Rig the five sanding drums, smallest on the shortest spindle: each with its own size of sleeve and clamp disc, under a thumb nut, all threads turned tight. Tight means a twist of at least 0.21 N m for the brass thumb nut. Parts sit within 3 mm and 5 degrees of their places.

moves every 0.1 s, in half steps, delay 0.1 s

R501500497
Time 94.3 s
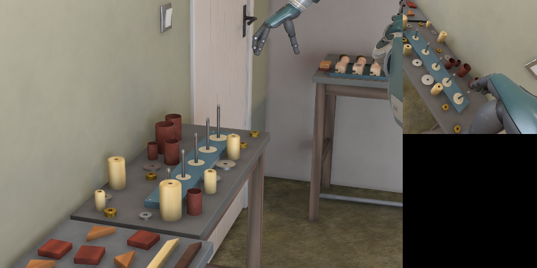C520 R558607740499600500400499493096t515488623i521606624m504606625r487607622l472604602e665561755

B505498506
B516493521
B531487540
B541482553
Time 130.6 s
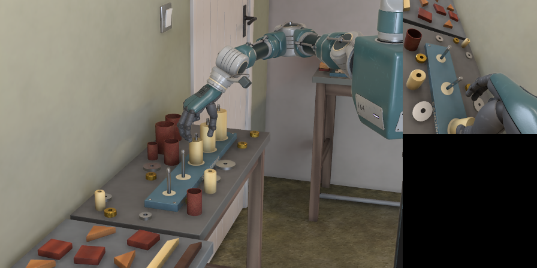C520 R503656685497600503412499453053t514513624i524580625m506580626r490540562l478540555e570608765

R526512393495500496500r500500502e430558454
R527524402495500496500r500500502
R522530417496500498500r500500502l500500502
R515532444497500499500r500500502
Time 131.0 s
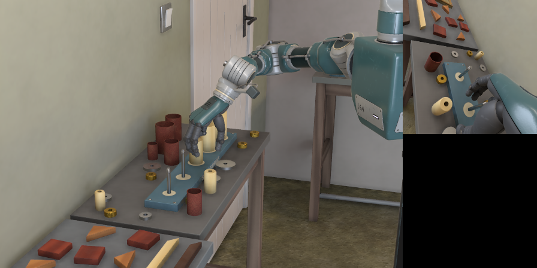C520 R508661663500600500412500453053t514513624i524580625m506581626r490540565l478540558e557620755

R510528470
R505516490l501500501
hold
hold
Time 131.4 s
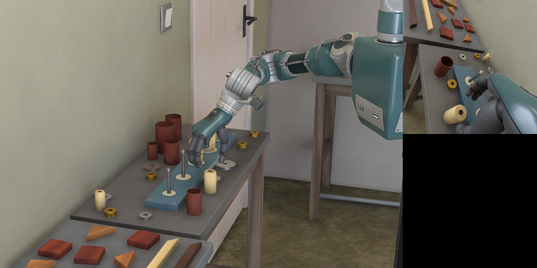C520 R508664661500600499412499453053t514513624i524580625m506581626r490540566l479539559e555624752

R502500499l500499501
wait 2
R502512499t501505500i500495500m500495500
R502524499
R503532498t500505500m500495500
R502530499t500504500i500496500m500495500
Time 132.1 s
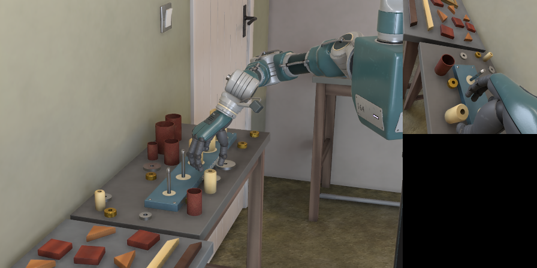C520 R508667661500600500412499453045t515517624i524576625m506576625r490540566l478539560e556625753

R502526499t500504500i500496500m500495500
R502516499t500504500i500496500m500495500
R503508498t500504500i500496500m500495500
Rt500504500i500496500m500495500
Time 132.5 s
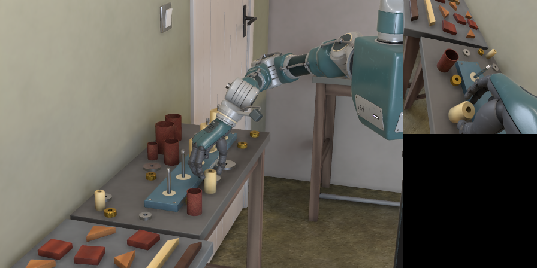C520 R508672661500600500412499453035t515521624i524572625m506571625r490540566l478539560e557627753

Rt500504500i500496500m500495500
Rt500504500i500496500m500495500
Rt500499500i500496500m500499499
Ri500496500m500500499
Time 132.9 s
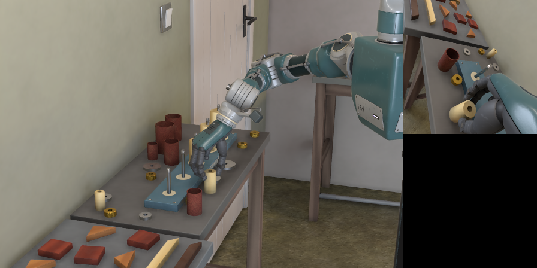C520 R508672661500600500412499453029t515523625i524567625m506566626r490540566l478539560e557627752

Ri500496500
Rt500506499i499500500m500497499
R502496499t501512498i499499499m500495499r500500497l501501498
R502488499t501511498
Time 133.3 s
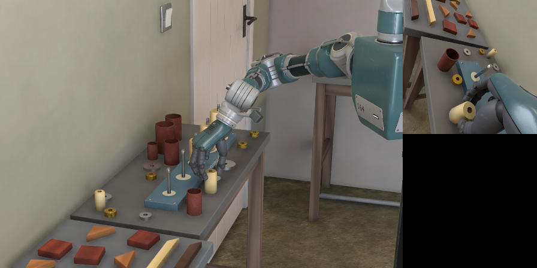C520 R508672661500600500412499453028t515523624i523566625m506566625r490540566l479539559e557627752

R502472499t501510498i500496499m500495499r500500497l501501497
R498448501t500511498i500495499m500493498r500500497l501500497
R493424504i500494499r500500497
R484410512t500512497m500492497r500500497l500500498
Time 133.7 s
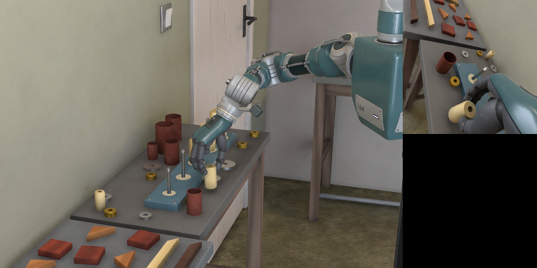C520 R508665661499600499412499453026t515525624i524566625m506566626r490540562l479540556e555623753

R475408520r500500497l500500498
R458416530t501513497l500500498
R446430538r500501497l500501498
R440456543t501514497m499492497l500501498
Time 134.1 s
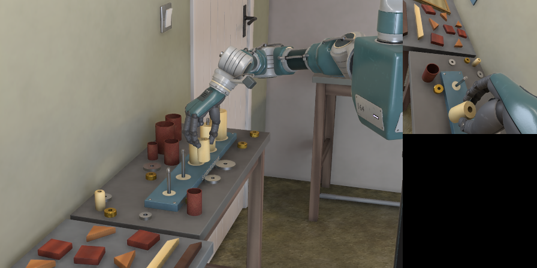C520 R501647667499600499412499453026t515524624i524565625m507566625r490540559l479540554e554617754

R443480541
R461500528t501515497i499494499m499491497r499501499l500501498
R478510513t501517496i499493498
R493510504r500501499l500501499
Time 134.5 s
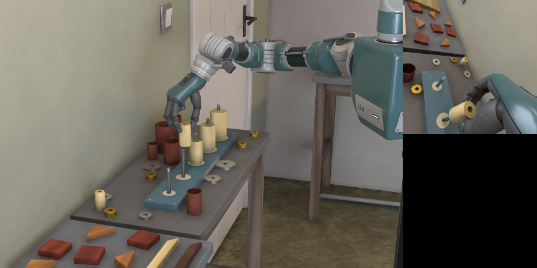C520 R490644674500600499412500453026t515525624i524565625m506566625r490541557l478541551e554616755

Rm500490496r500501499
Rr500502499
hold
R503500498
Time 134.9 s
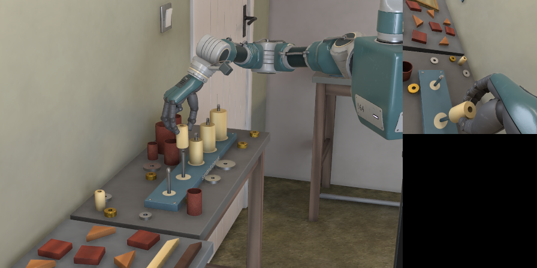C520 R490645674500600500412500453025t515525624i524565625m506566625r490543556l478542551e555616755

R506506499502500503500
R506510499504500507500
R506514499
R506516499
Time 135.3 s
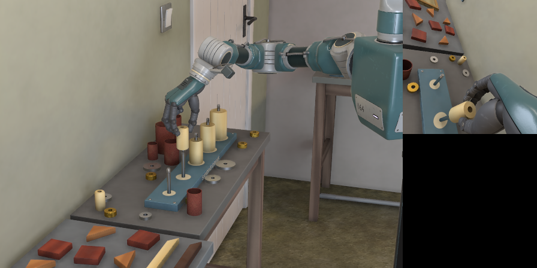C520 R490647674497600501412498453025t515525624i524565625m506566625r490543556l478542551e556616755

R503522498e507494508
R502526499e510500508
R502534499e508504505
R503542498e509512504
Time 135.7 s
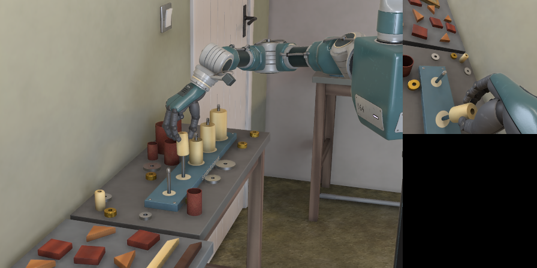C520 R490652674497600501412498453023t517526624i523561624m506566625r490543556l478542551e557617756

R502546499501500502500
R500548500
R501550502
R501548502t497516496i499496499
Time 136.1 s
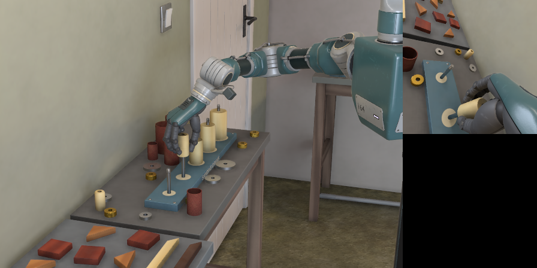C520 R490662674496600502412497453024t518526624i524563625m506566625r490543556l478542551e558620756

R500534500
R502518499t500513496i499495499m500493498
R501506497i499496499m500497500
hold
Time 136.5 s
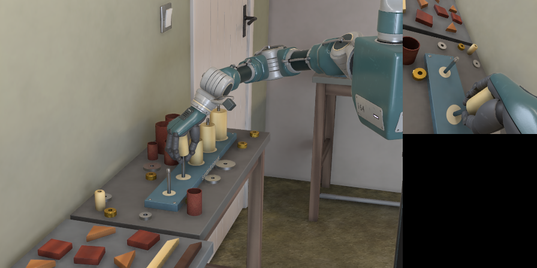C520 R491667675496600502412497453004t516537622i523557623m506555622r490543556l478542551e559621756

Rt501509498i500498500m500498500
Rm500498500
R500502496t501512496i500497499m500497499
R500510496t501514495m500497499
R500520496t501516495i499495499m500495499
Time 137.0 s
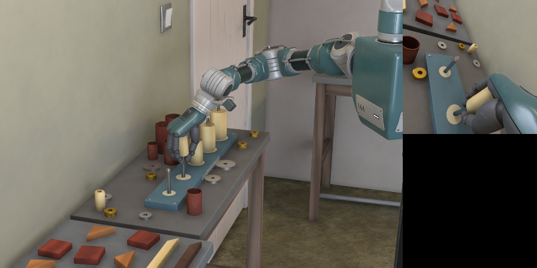C520 R491668675496600502412497453003t516537622i523556623m506554622r490543556l478542551e559621756

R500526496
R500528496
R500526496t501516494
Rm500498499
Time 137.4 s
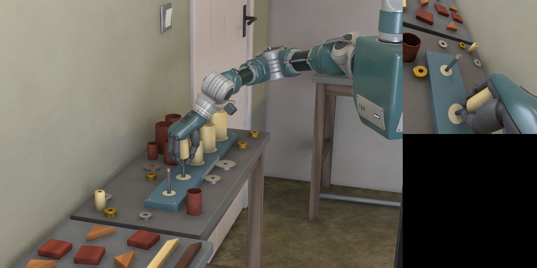C520 R491671675494600501412495453001t516537623i523555624m506551622r490543556l478542551e559622756

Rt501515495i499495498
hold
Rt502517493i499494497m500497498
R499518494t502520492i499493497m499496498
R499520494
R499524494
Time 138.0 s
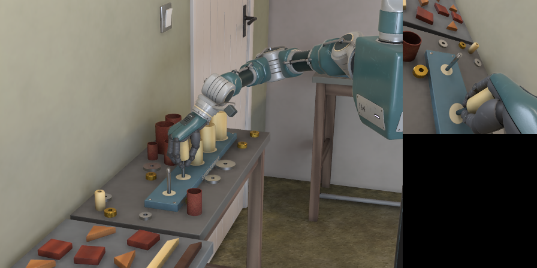C520 R491671675494600501412495453000t516538622i523555623m506550621r490543556l478542551e560622756

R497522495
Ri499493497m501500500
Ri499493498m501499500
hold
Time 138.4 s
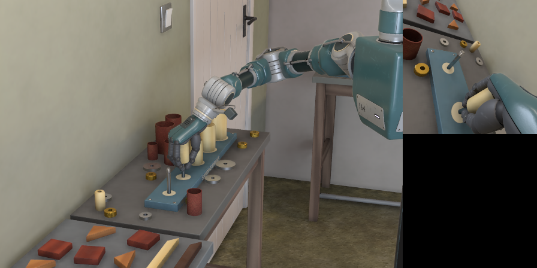C520 R491673675494600501412495453000t516538622i523555624m506548620r490543556l478542551e560623756

hold
Rt500510497i499496499m500499500
R498508492t499500500i500500499m499500500
Rt500499500i500501500m500501500
R499504494t500499499i500502499m500502500
R500490496t500500499i500502500m501504501
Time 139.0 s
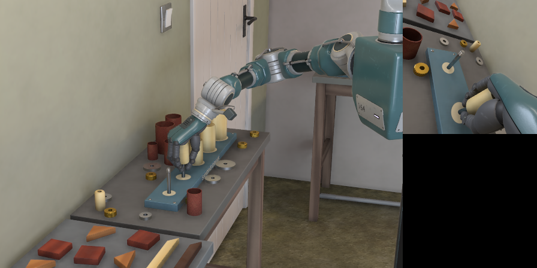C520 R490674675495600501412496453003t516534623i523556623m506548619r490543556l478542551e559623756

R501470495t500500499i500503500m500505501
R503440493t499492500i500510501m501517503r500498503l500499503
R500418493t499484501i500517502m500525503r500499503
R479416480500504500500t499479501i500516502m500525503r500498506l501498506
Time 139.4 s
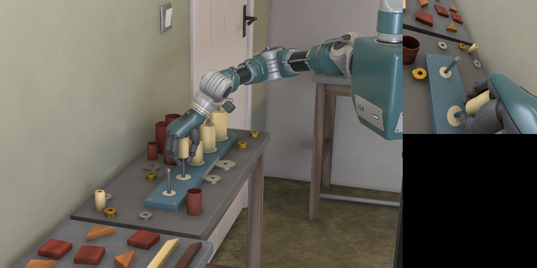C520 R490664674496600502412497453024t515526623i523566624m506564623r490542558l478541553e558621756

R452430459499508498500t499483501i500511501m500513502r500499503l500499504e442502454
R427454441499512498500t500491500l500500503
R412476432499514498500t500501500r500500502l500500502
R403496428500514500500t497508500i500501500
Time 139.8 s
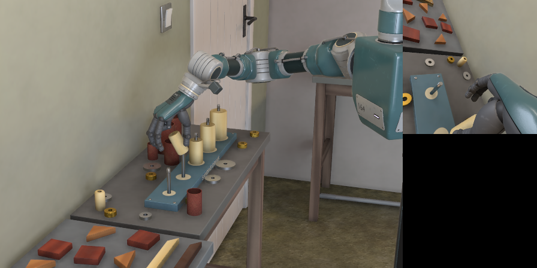C520 R477653664497600501408498460056t516506624i523576625m506578625r490541562l478540557e544623743

R407506428499514498500t499508500r500500502
R413510429500514500500t500508500r500500502l501500501
R413514429498514501500r500500502
R413520429498514501500r500500502e454500397
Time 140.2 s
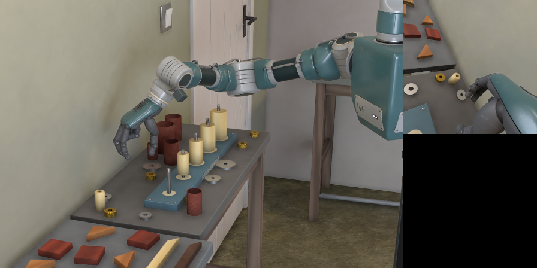C520 R458655649499600500405499469047t515515624i523577625m506577625r490541564l479540559e532626722

R414528431498514501500l500499501e460494395
R423536439500514500500r500499501
R436544448500512500500
R459540466
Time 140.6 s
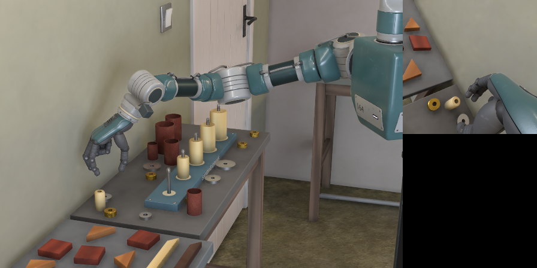C520 R441663636501600500402501478046t515516624i523577625m506577625r490540566l478539560e525624701

R481532484499504503500
R495518496
hold
R502502499
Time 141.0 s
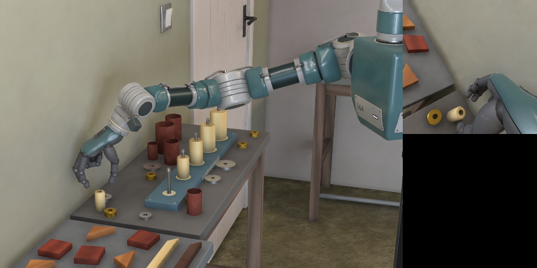C520 R440666635500600500402500479046t515516624i523577625m506577625r490540566l478539560e525625697

hold
hold
hold
R503512498t500504500i500495500m500496500
R503524498
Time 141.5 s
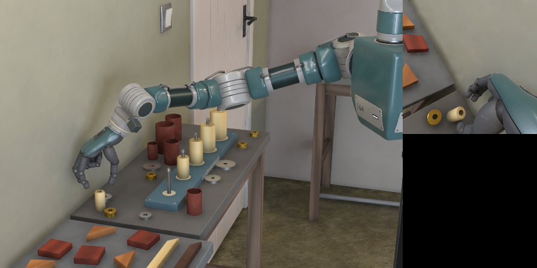C520 R439667635500600500402500479046t515516624i523577625m506577625r490540566l478539560e525626697

R504534500t500504500m500496500
R503532501t500504500i500496500m500496500
R502524499i500496500m500496500
R502516499t500503500i500496500m500496500
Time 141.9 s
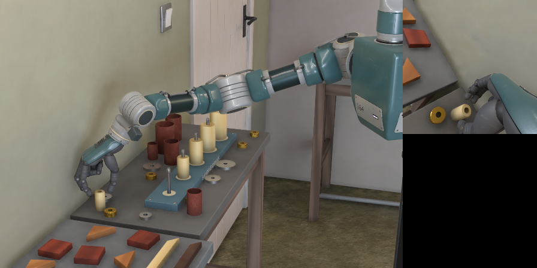C520 R440673635500600500402500479035t515521624i523571625m506572625r490540566l478539560e526629697

Rt500503500i500495500m500496500
Rt500503500i500496500m500496500
Rt500503500i500496500m500496500
R503498498t500504500i500495500m500496500
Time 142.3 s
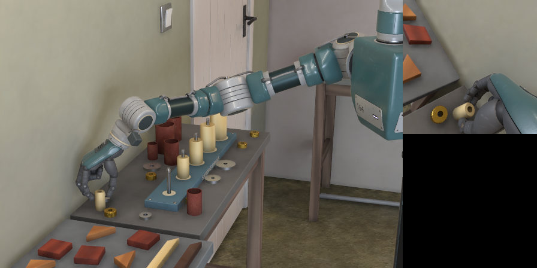C520 R440675635500600500402500479027t515524624i523565625m506567625r490540566l478539560e526629697

Rm500496500
Rt500504500i500495500m500496500
Rt500499500i501500500m500496500
Rt500501500i500499500m500501500
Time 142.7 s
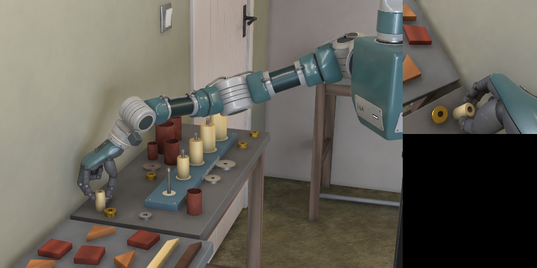C520 R440675635500600500402500479021t515526624i524561626m506563625r490540566l478539560e526629697

R502496499t500507498i499497498m500499499r500500499l501500499
R504486500t501514497i499493498m500496498r500500497l501500497
R507472500i499494498
R525452506500498500500m500495498r500500497
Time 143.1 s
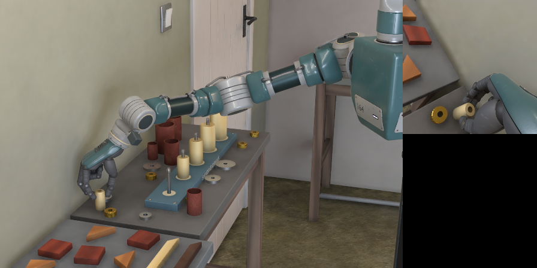C520 R440673635500600500402500479019t515528624i524561625m506563625r490540563l479539557e526628697

R545436513i499493498m500494498r500500497l501501497
R565430519500496500500e508486563
R579434522500496500500t502513497i498492498m499493498r500500497e511486568
R588442526500496500500t502515495i498492497m499493497r500500497l500500498e516490570
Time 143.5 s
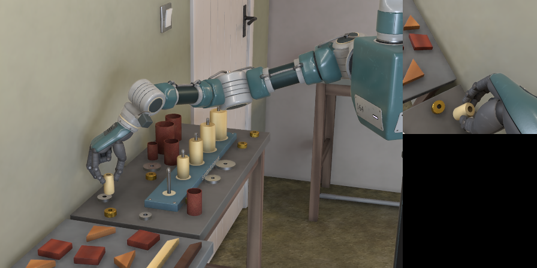C520 R449661638499600499403499477018t515528624i524561625m507562625r490540561l479540555e527626709

R593448526502496499500t502516495i498491497l500500498
R595454527501496497500r500501498l500500498
R595462527501496497500r500501498l500501498
R591474527499496498500
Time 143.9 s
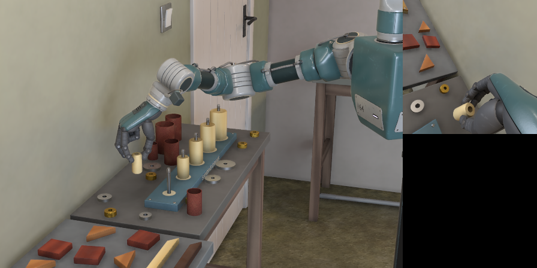C520 R467651644499600499403499475018t515528624i524561625m506562624r490540558l479540552e532625722

R582486523499496498500
R558502514r499501499l500501499
R532512506502498499500
hold
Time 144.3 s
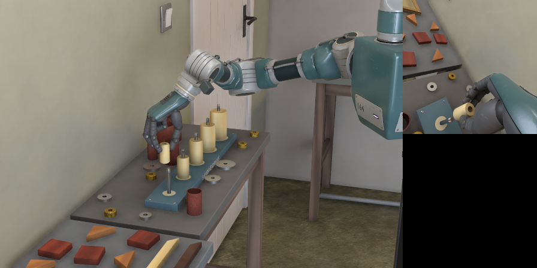C520 R481649648499600499404499473018t515528624i524561625m506562624r490541556l478541551e536626730

Rr500502500
hold
hold
R503506498
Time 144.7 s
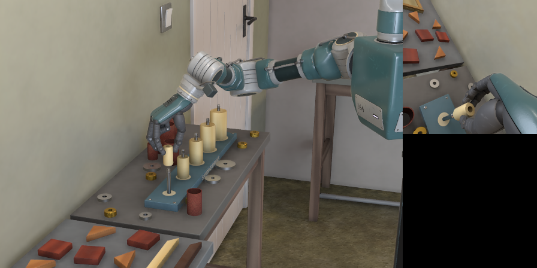C520 R482650648499600499404499473018t515528624i524561625m506562624r490543556l478541551e536626730

R505512497498500501500
R505516497
R503516498
R502520499
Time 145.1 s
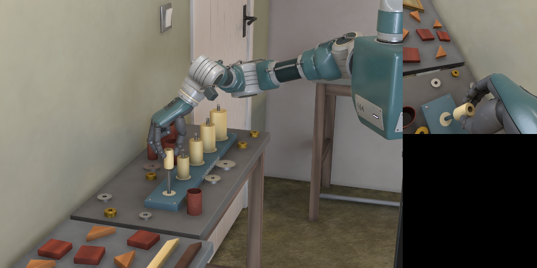C520 R482653648499600498404499472018t515528624i524561625m506562624r490543556l478541551e537628730

R502528499e507506508
R502540499e509512506
R502552499e511518507
R503560498e513522506
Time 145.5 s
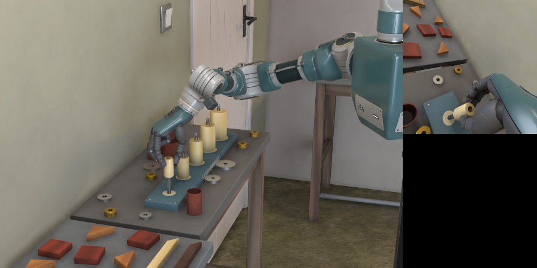C520 R482661648499600498404499473018t515528624i524561625m506562624r490543556l478541551e539630731

R504556500
R504540500
R502522499
hold
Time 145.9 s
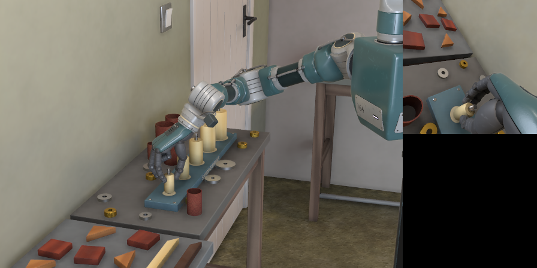C520 R482670648499600498404499472018t515529624i524561625m506562624r490543556l478541551e541633732

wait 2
Rt501508498i499496499m500497499
R502498499t500499500i500499500m500499500
R502496499i500501500m500501500
R503494498t500499500i500502500m500502500
